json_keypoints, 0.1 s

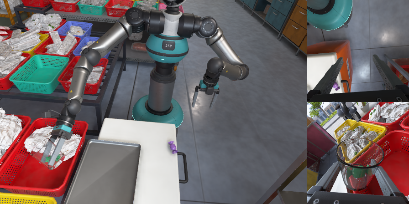R 644 -426 160, 90 -16 -41, -40 -70 -59, 73. L 279 196 196, 0 0 -100, -1 100 0, 80. Camera 1063 -79 831, -77 3 -63, -4 100 9
{"right": {"points": [536.5, -406.7, 209.7, 662.8, -393.7, 188.1, 625.5, -459.0, 132.8]}, "left": {"points": [278.0, 196.8, 316.1, 278.2, 246.4, 196.0, 278.9, 146.4, 196.3]}}

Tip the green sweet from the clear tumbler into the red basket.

{"right": {"points": [540.1, -409.1, 209.8, 664.5, -400.9, 185.4, 630.4, -458.0, 135.0]}, "left": {"points": [278.0, 196.9, 316.1, 278.1, 246.5, 196.0, 278.8, 146.5, 196.3]}}
